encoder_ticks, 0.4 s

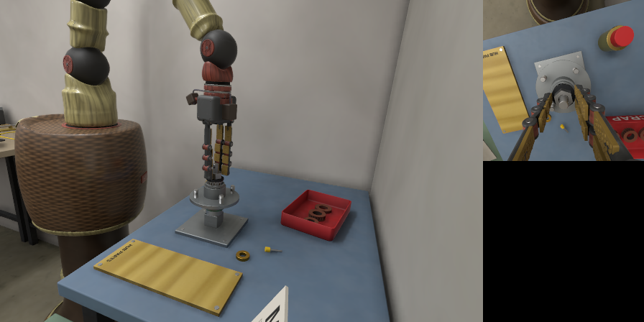R joints 33 14 32 96 0 38 0, 478 -291 165, 0 0 -100, 55 83 0, 40. Torso joints 288. Base. Camera 522 -939 378, 3 96 -28, 100 -2 6
2426,2204,2410,3143,2053,2482,2048,40,288,0,0,2048

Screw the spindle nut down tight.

2425,2206,2409,3140,2053,2485,1928,0,288,0,0,2048
